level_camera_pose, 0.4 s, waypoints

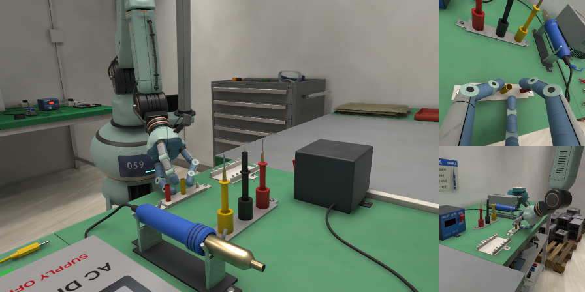R -98 252 630, 34 60 -72, -90 0 -43, 30, tips 0 -23 147, 21 12 147, -20 12 147. Base. Camera 288, -1 26 97, 100 3 0
R475563408534560428410500457030t500500500i500500500m500500500 B500500500

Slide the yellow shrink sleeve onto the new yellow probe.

R475563408534560428410500457015t500508500i491495499m507495500
